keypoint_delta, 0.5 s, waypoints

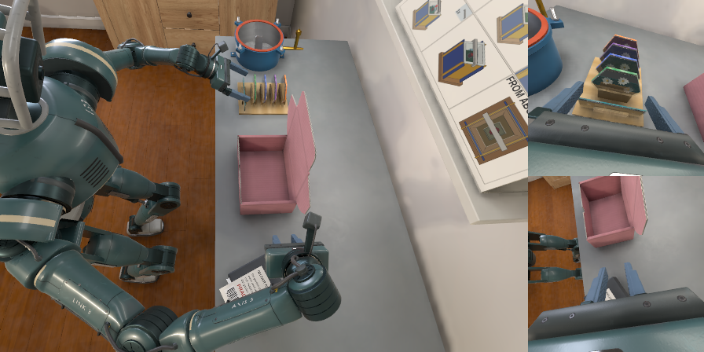R 106 604 160, -5 82 57, 100 1 8, 31. L 6 728 734, 85 52 7, 8 0 -100, 110. Base. Camera 795, 9 88 46, 100 -10 0

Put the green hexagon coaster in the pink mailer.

R500500500501500501501500501 L529516500500499503502499494 B500500500
